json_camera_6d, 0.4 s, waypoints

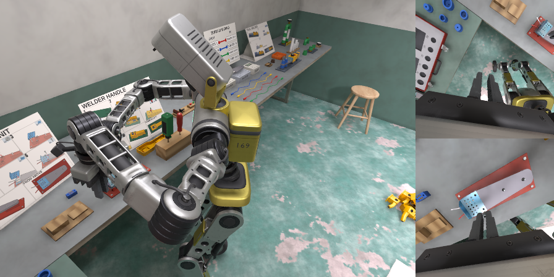R -373 133 1111, -5 80 60, 78 -34 52, 8. L -288 142 733, -6 81 59, 30 -55 78, 13. Base. Camera 883, 6 -80 -59
{"right": {"position": [-0.373, 0.133, 1.111], "rotation": [-0.620, -0.495, 0.609, 0.783, -0.337, 0.523], "gripper": 0.008}, "left": {"position": [-0.288, 0.142, 0.733], "rotation": [-0.951, -0.224, 0.213, 0.304, -0.549, 0.779], "gripper": 0.013}, "base": [0.000, 0.000, 0.000]}

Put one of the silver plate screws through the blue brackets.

{"right": {"position": [-0.377, 0.148, 1.119], "rotation": [-0.620, -0.496, 0.609, 0.783, -0.331, 0.527], "gripper": 0.005}, "left": {"position": [-0.288, 0.142, 0.733], "rotation": [-0.951, -0.224, 0.213, 0.304, -0.550, 0.778], "gripper": 0.013}, "base": [0.000, 0.000, 0.000]}
